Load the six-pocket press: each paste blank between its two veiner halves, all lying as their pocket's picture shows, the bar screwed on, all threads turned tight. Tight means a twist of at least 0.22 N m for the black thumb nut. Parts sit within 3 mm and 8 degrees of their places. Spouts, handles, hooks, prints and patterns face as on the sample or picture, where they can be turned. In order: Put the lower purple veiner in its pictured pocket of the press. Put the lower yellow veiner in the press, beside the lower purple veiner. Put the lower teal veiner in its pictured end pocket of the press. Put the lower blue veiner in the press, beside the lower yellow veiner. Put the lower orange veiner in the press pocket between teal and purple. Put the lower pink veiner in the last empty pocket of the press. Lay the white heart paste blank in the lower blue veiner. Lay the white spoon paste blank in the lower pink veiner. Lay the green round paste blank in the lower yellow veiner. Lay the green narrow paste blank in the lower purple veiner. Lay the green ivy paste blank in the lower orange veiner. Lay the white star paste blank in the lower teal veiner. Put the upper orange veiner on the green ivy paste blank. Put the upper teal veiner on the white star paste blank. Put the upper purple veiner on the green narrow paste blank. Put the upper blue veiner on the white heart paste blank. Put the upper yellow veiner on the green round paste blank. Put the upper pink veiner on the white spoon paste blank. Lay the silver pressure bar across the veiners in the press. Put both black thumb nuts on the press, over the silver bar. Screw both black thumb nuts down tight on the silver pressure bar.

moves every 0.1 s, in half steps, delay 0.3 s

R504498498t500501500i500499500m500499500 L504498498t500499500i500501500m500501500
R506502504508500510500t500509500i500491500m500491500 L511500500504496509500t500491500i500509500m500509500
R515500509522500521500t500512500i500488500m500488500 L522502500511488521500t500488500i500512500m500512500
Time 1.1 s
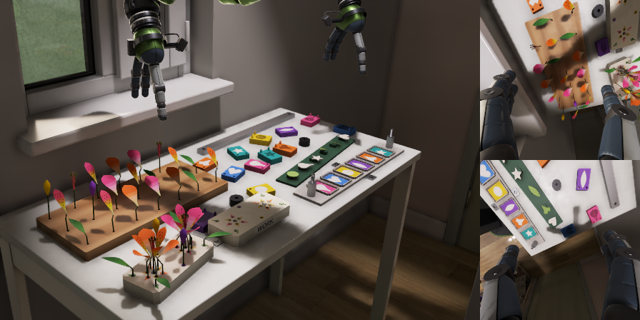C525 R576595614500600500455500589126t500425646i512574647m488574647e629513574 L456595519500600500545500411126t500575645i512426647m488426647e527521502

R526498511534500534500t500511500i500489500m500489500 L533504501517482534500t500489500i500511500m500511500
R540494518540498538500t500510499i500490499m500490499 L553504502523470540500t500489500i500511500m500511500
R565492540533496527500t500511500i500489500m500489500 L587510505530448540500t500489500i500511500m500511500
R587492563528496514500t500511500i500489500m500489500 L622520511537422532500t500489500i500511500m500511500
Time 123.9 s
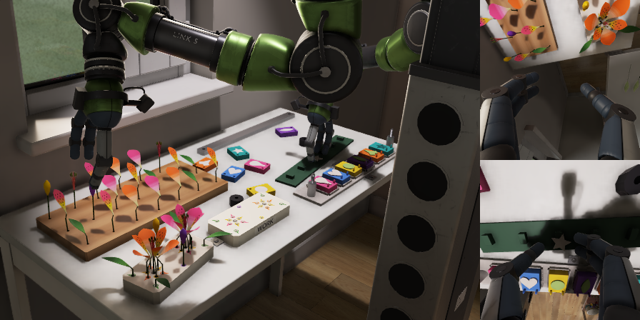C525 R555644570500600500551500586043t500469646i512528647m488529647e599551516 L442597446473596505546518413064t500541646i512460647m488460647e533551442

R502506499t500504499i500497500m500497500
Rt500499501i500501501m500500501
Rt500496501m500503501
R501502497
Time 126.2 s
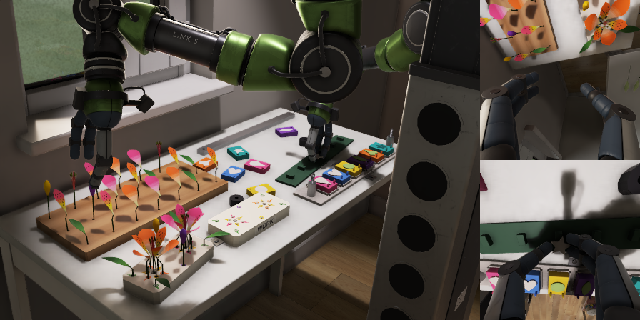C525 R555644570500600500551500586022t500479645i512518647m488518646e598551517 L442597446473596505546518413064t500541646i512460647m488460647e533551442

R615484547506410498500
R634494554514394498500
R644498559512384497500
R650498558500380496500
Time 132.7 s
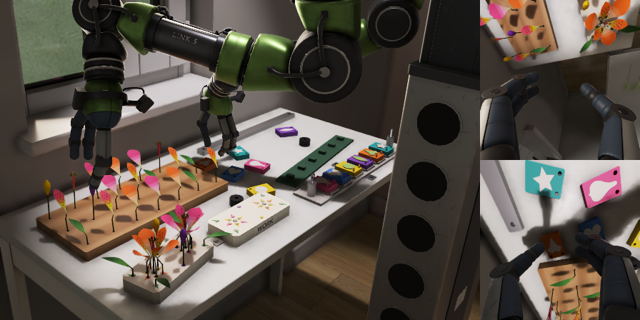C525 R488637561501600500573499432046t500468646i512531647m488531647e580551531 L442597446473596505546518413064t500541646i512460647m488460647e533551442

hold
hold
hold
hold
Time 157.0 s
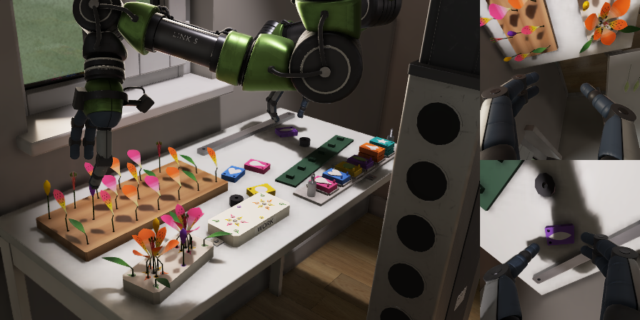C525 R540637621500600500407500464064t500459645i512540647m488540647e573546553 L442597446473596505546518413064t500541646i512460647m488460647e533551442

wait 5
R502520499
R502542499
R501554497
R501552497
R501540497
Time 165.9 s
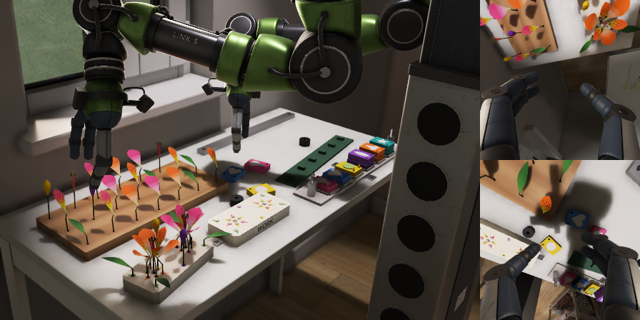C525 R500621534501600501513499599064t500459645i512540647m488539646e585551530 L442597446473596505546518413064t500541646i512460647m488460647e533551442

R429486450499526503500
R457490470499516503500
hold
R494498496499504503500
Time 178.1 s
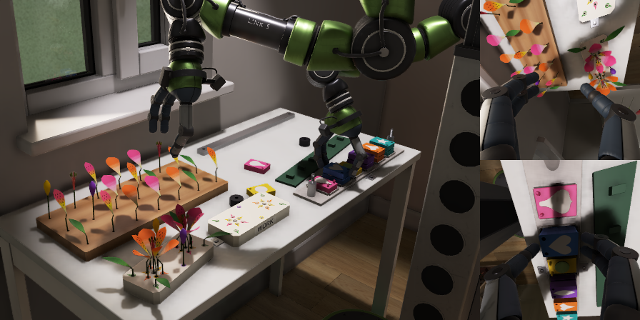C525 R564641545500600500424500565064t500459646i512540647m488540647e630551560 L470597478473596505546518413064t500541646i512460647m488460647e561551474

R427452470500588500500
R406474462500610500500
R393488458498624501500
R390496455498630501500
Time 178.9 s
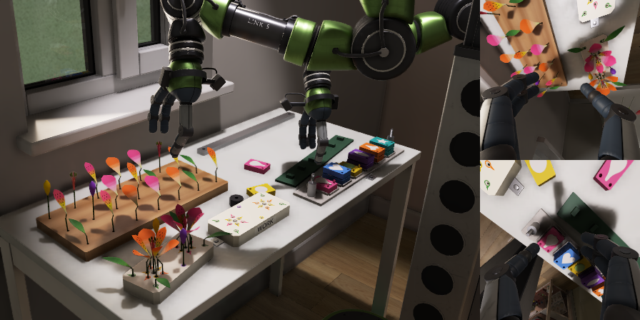C525 R545628538501600501491499600064t500459646i512540647m488540647e626551560 L470597478473596505546518413064t500541646i512460647m488460647e561551474

R408538461500608504500
R430550469500582504500
R451548477500556504500
R475534487500530504500
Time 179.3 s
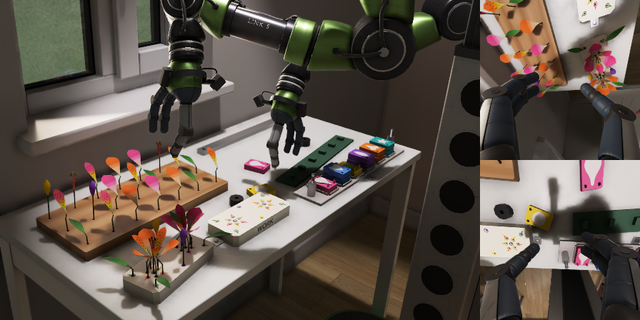C525 R527629531502600501559498581064t500459646i512540647m488540647e619552559 L470597478473596505546518413064t500541646i512460647m488460647e561551474

hold
hold
hold
hold
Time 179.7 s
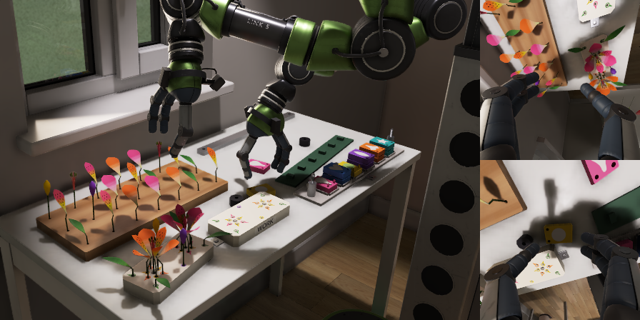C525 R517636527501600500585499553064t500459646i512540647m488540647e611551557 L470597478473596505546518413064t500541646i512460647m488460647e561551474

hold
hold
R503520501
R505542502
R505554502
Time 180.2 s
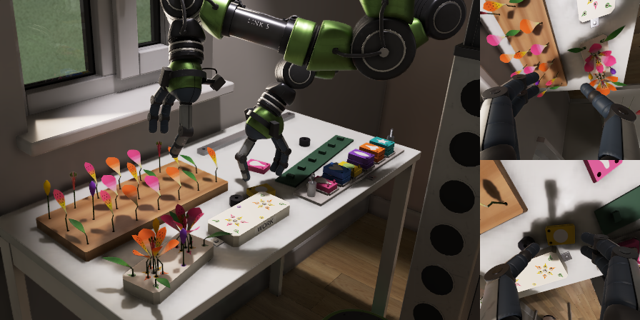C525 R517637527500600500586500551064t500459646i512540647m488540647e610551557 L470597478473596505546518413064t500541646i512460647m488460647e561551474

R504552500
R504540500500498500500
R502528499
R502516499
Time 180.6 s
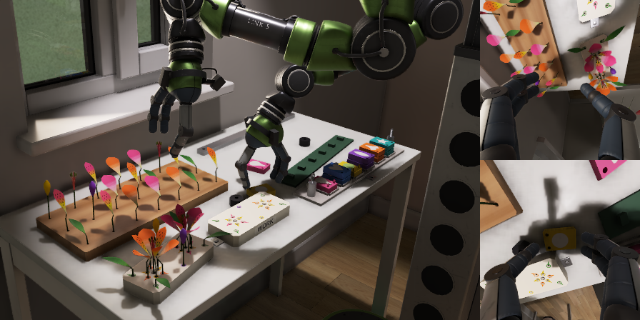C525 R517643527500600500586500552064t500459646i512540647m488540647e608551556 L470597478473596505546518413064t500541646i512460647m488460647e561551474

hold
hold
hold
hold
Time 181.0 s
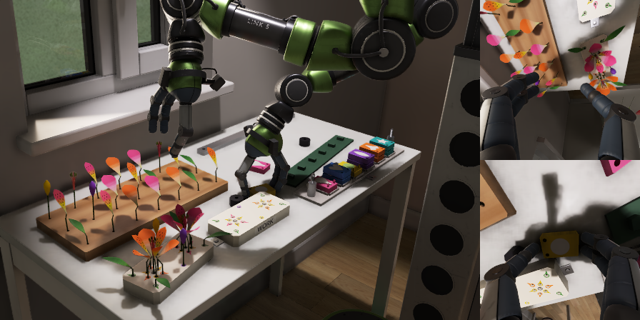C525 R517648527500600500585500552064t500459646i512540647m488540647e605550556 L470597478473596505546518413064t500541646i512460647m488460647e561551474

Rt500505500i500495500m500495500
hold
Rt500505500i500495500m500495500
Rt500507498i500494499m500494499
Rt500515497i500489498m500489498
Rt500513497i500490498m500490498
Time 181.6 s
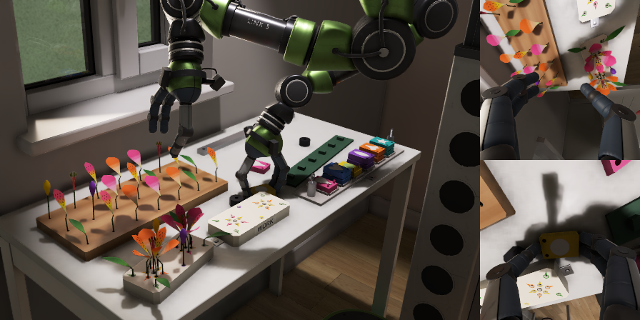C525 R517648527500600500585500552057t500463646i512536647m488536647e605550555 L470597478473596505546518413064t500541646i512460647m488460647e561551474

R503490501t500510499i500491499m500491499
R503474501t500507499i500493499m500493499
R510452504500494500500t500505500i500495500m500495500
R524430510500480500500t500504500i500496500m500496500
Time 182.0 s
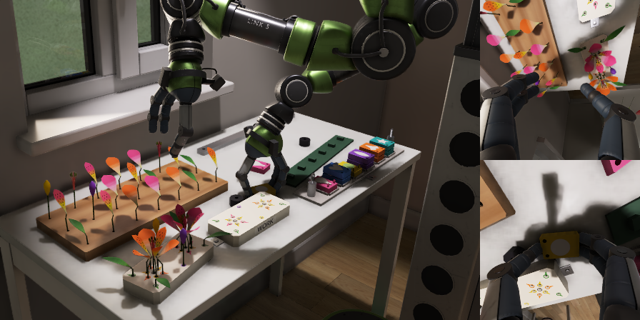C525 R517648527500600500585500552052t500466645i512535646m488535646e605550555 L470597478473596505546518413064t500541646i512460647m488460647e561551474

R549426525502456499500t500503500i500497500m500497500
R578436541502428499500
R606458555500400500500t500503500i500498500m500498500
R622476562498382501500
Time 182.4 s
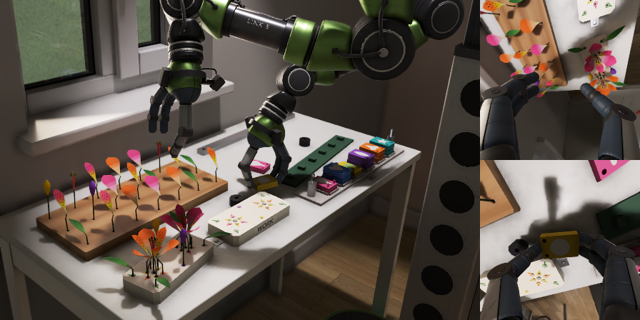C525 R519641528500600500582500557053t500465646i512535647m488535647e609551557 L470598478473596505546518413064t500541646i512460647m488460647e561551474

R631488564497372499500
R634494565497368499500
R636498566497368499500
R637500568499368498500
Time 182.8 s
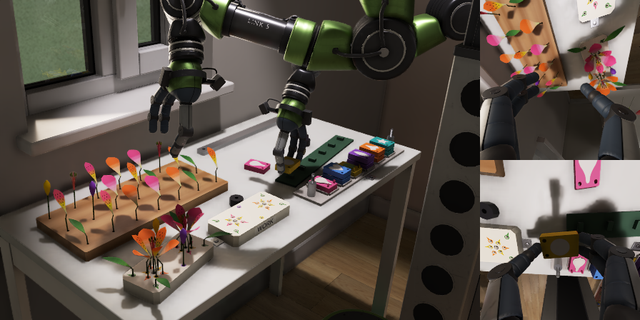C525 R535634536500600501543499590054t500464646i512535647m488535647e623552560 L470597478473596505546518413064t500541646i512460647m488460647e561551474

R632500566499374498500
R623500561500384496500
R601502549500404496500t500502499
R574510536500430496500
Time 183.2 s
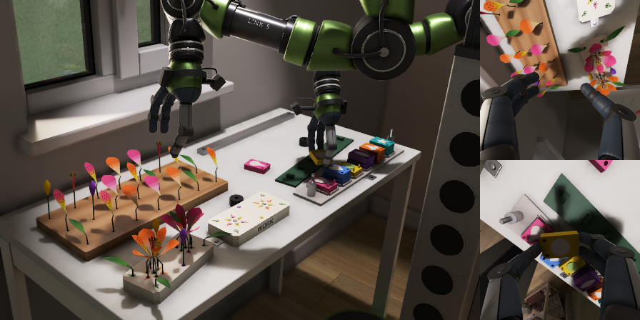C525 R556634547499600501472499596054t500464646i512535647m488535647e633551559 L470597478473596505546518413064t500541646i512460647m488460647e561551474

R546512522501456497500
R523510512t500504499i500496499m500496499
Rt500506499i500495499m500495499
hold
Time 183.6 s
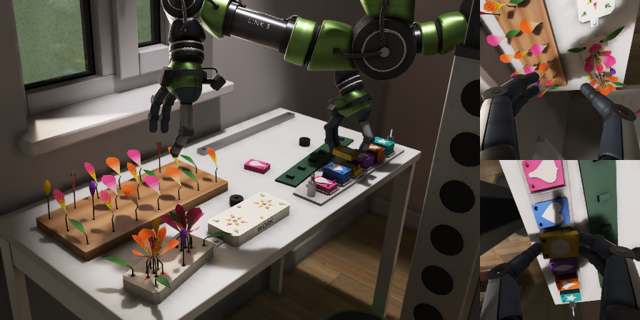C525 R572634555499600499429500570054t500464645i512535647m488535647e640550557 L470597478473596505546518413064t500541646i512460647m488460647e561551474

R503500501
R503500501502500499500
Rt500505500
Ri500496500m500497500
Ri500497500
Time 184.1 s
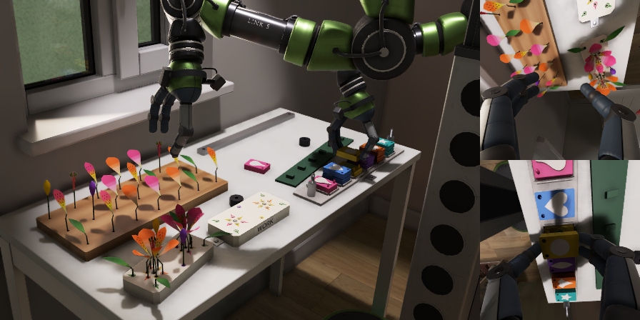C525 R573635556500600500424500565053t500464645i512535647m488534647e640550557 L470597478473596505546518413064t500541646i512460647m488460647e561551474

Rt500504500
hold
Rt500503499i500497499m500497499
R502502499
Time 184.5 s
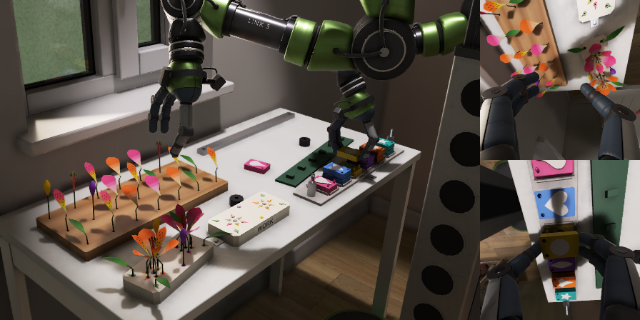C525 R573635556500600500424500565053t500465645i512535647m488535647e640550557 L470597478473596505546518413064t500541646i512460647m488460647e561551474

R502510499t500502500i500498500m500498500
R501522497t500504500i500497500m500497500
R499528498t500506499i500495499m500495499
R499528498t500507499
R500524500t500506499
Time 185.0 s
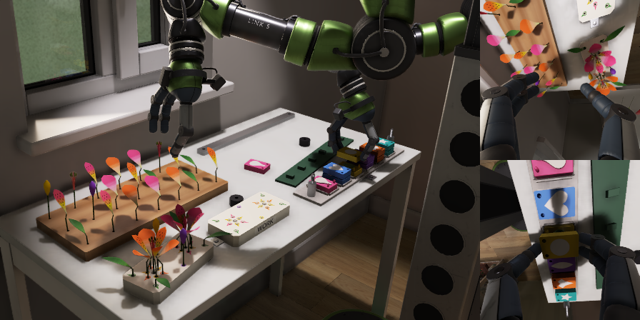C525 R573636556500600500424500566054t500464645i512535647m488535647e640550557 L470597478473596505546518413064t500541646i512460647m488460647e561551474

R502520499498500501500t500504500i500496500m500496500
Ri500497500m500497500
R502506499
hold
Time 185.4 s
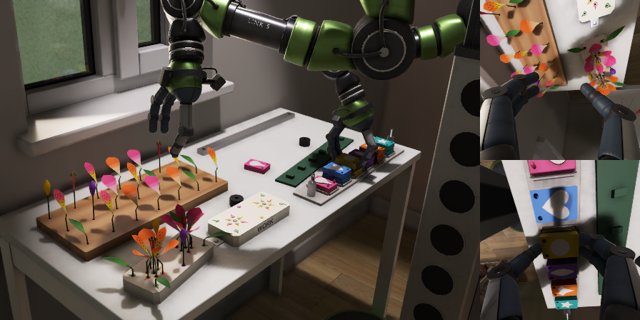C525 R573640555500600500424500565053t500465645i512535646m488534646e638550558 L470597478473596505546518413064t500541646i512460647m488460647e561551474

Rt500503500
Ri500497500m500497500
Rm500498500
Rt500502500i500499500m500499500
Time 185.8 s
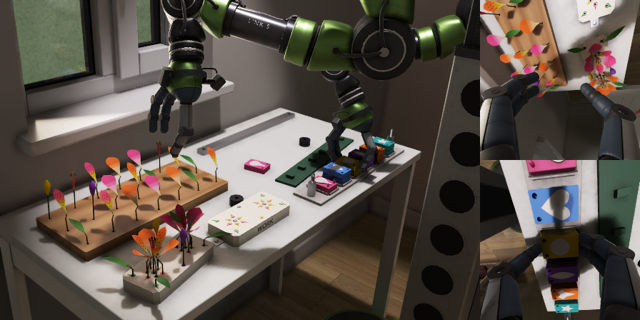C525 R573642555500600500424500566054t500464646i512535647m488535647e638550558 L470597478473596505546518413064t500541646i512460647m488460647e561551474

Rt500501500i500500499m500500499
Rt500499500i500502500m500502500
Rt500497500i500503500m500503500
Rt500496500i500504500m500504500
R500498500t500496500
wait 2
R502490499m500501500
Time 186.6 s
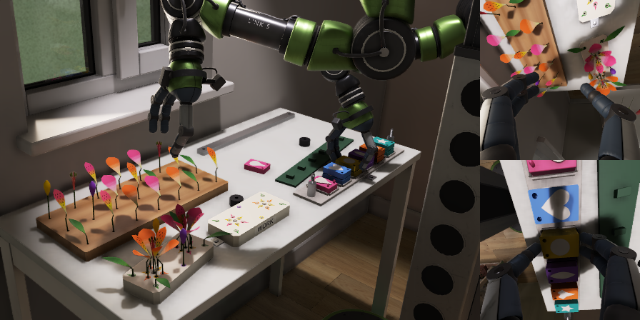C525 R573642555500600500424500566059t500462646i512538647m488537647e638550558 L470597478473596505546518413064t500541646i512460647m488460647e561551474

R502476499
R498464501500492500500
R489456500501480502500
R475462502503454507500
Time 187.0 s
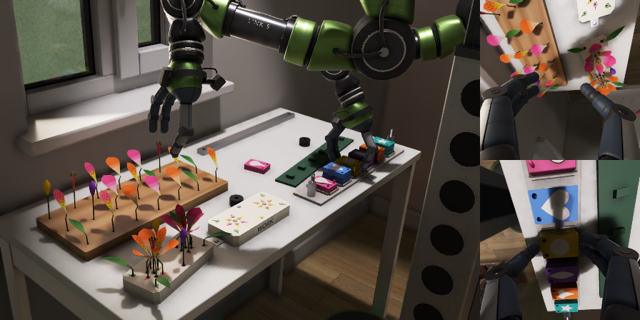C525 R573641555500600500424500566063t500459646i512540646m488539646e638550557 L470597478473596505546518413064t500541646i512460647m488460647e561551474

R458476503504426516500
R443490504506400519500
R433496506507382517500
R427498507508374510500
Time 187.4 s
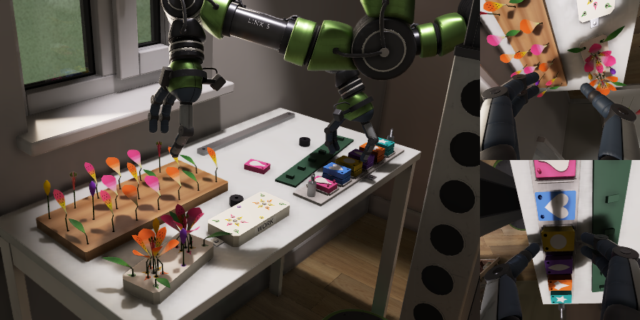C525 R572635556499600500419499558064t500459646i512540646m488540646e639550558 L470597478473596505546518413064t500541646i512460647m488460647e561551474

R424498506509370501500
R422498505509368490500
R422498505509366481500
R422498505509366481500
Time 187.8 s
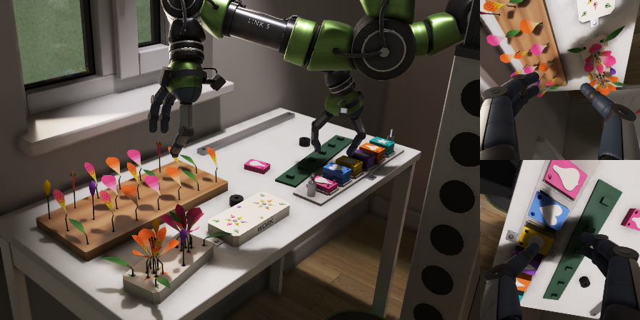C525 R562634557489599500401489503064t500459646i512540646m488540646e632551560 L470597478473596505546518413064t500541646i512460647m488460647e561551474

R424498504507368486500
R424498506504368494500
R427498507504368498500
R427498507503366501500
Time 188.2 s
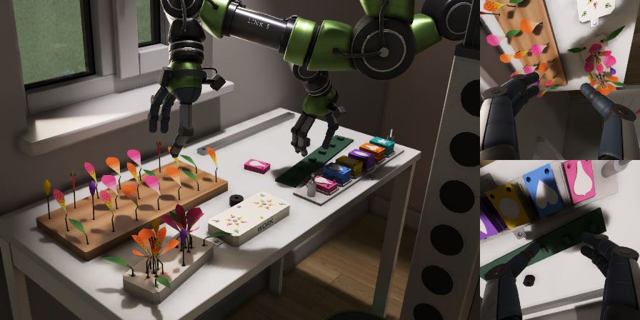C525 R549634558497600499424497435064t500459646i512540646m488540646e619552559 L470597478473596505546518413064t500541646i512460647m488460647e561551474

R427498507501366502500
R427498507501366502500
R425498508501366502500
R429500506501374502500
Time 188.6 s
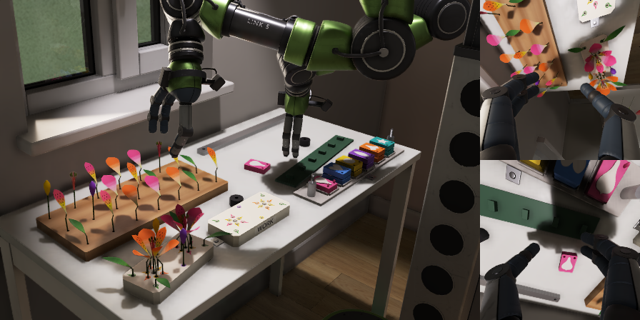C525 R536634559500600499486500401064t500459646i512540646m488540646e614551558 L470597478473596505546518413064t500541646i512460647m488460647e561551474

R433500506499384503500
R446506505499406503500
R461516506500432504500
R477520503500458504500
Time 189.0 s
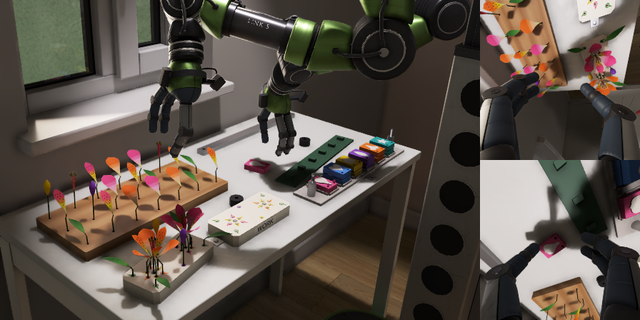C525 R524634560501600500556499417064t500459646i512540646m488540646e614551559 L470597478473596505546518413064t500541646i512460647m488460647e561551474

R490516502499478503500
hold
hold
hold
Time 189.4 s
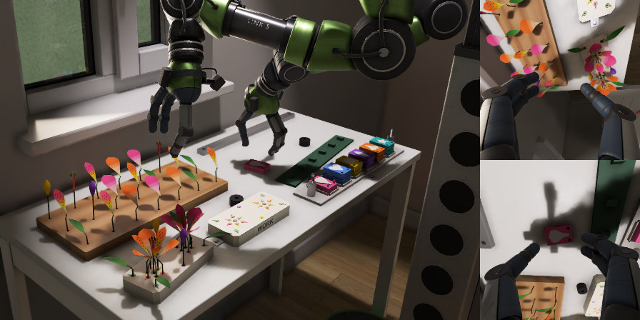C525 R517636561501600500586500449064t500459646i512540646m488540646e613551559 L470597478473596505546518413064t500541646i512460647m488460647e561551474

hold
hold
hold
R504520498
R506540498
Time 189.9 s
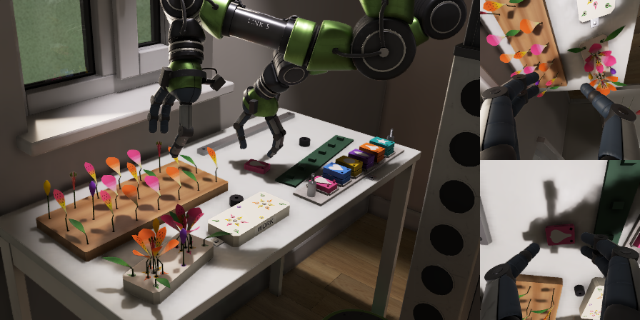C525 R516637561500600500588500453064t500459646i512540646m488540646e612551559 L470597478473596505546518413064t500541646i512460647m488460647e561551474

R506554498
R504552498501500502500
R502540499
R502528499
R502516499
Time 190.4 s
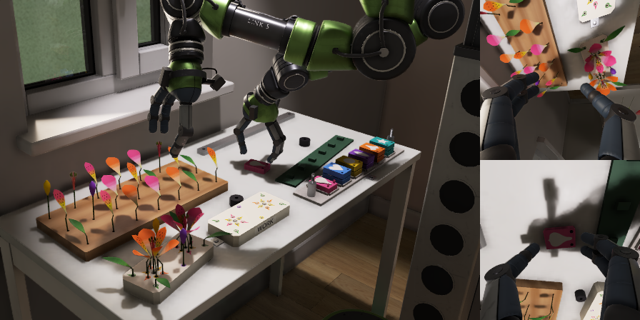C525 R516642560500600500588500453064t500459646i512540646m488540646e610551559 L470597478473596505546518413064t500541646i512460647m488460647e561551474

hold
hold
hold
hold
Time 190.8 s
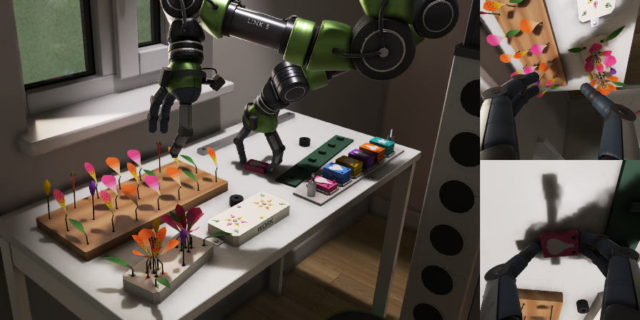C525 R516648560500600500588500453064t500459646i512540646m488540646e608551558 L470597478473596505546518413064t500541646i512460647m488460647e561551474

Rt500505499i500495500m500495500
hold
Rt500505500m500495500
Rt500508499i500494499m500494499
Rt500515497i500488498m500489498
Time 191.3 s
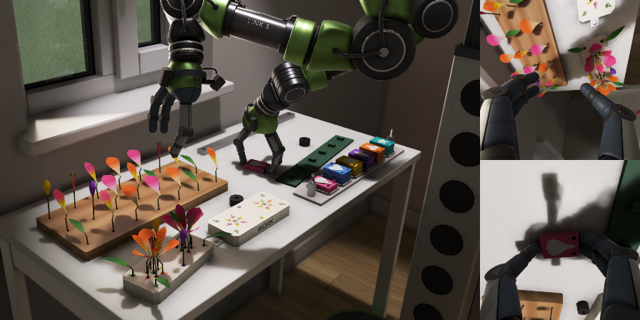C525 R516648560500600500588500453060t500461646i512538646m488538646e607551558 L470597478473596505546518413064t500541646i512460647m488460647e561551474

Rt500515496i500488498m500488498
R502490499t500513498m500489499
R502474499t500509499i500492499m500492499
R508452494500502500500t500506499i500493499m500493499
R521432487500504500500t500505500i500495500m500495500
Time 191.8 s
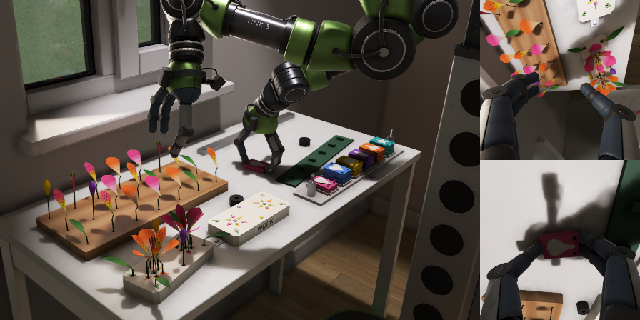C525 R516648560500600500588500453052t500466645i512535646m488535646e607551558 L470597478473596505546518413064t500541646i512460647m488460647e561551474

R542432471500506500500t500504500i500496500m500496500
R567450454500510500500t500504500
R589474439500514500500i500497500m500497500
R604490428500518500500t500504500
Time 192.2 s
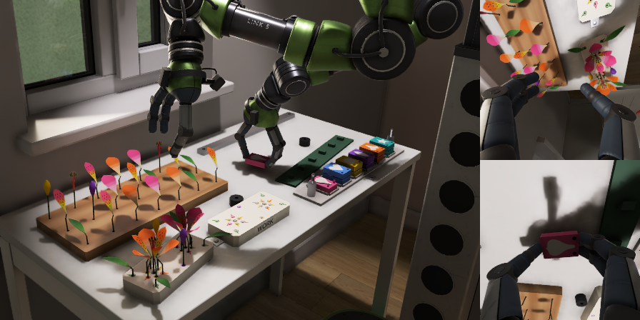C525 R517642560500600500588500452053t500465645i512535646m488535646e611551559 L470597478473596505546518413064t500541646i512460647m488460647e561551474

R611494423500520500500t500503500
R614496421500520500500
R612496425499518498500m500497499
R601498431497516499500t500503499
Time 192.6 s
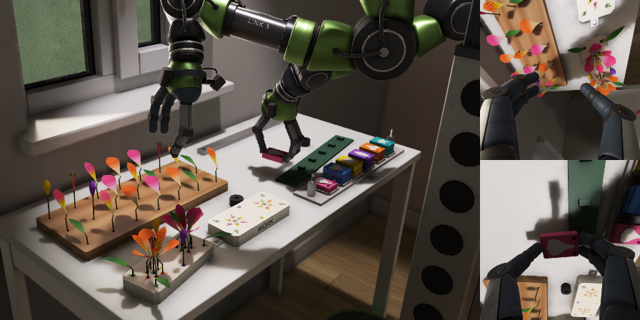C525 R529636551499600500584501446054t500465646i512535647m488535647e623552560 L470597478473596505546518413064t500541646i512460647m488460647e561551474

R583498443497514499500i500498499m500498499
R560498457i500498500m500498500
R537500474499506498500t500504500i500497500m500497500
R518498486t500506499i500495499m500495499
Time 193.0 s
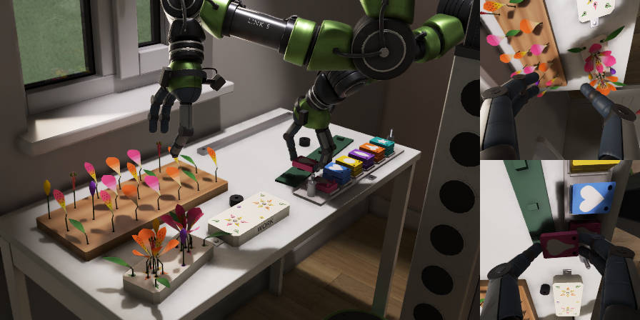C525 R546636539499600501578501438054t500464646i512535647m488535647e632551566 L470597478473596505546518413064t500541646i512460647m488460647e561551474

Rt500507499i500494499m500494499
Rt500506499
R502500499t500505500i500496500m500496500
Rt500504500m500497500
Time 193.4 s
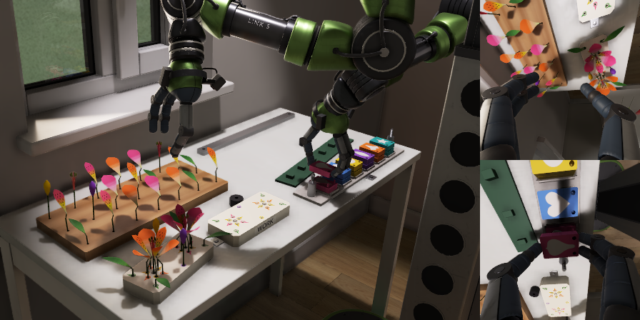C525 R554635534500600500575500434054t500465645i512535647m488535647e634550569 L470597478473596505546518413064t500541646i512460647m488460647e561551474

Ri500497500
Rt500503500m500497500
Ri500498500m500498500
hold
Rt500503499
Rt500502499
R502500499
R502510499t500503499i500497499
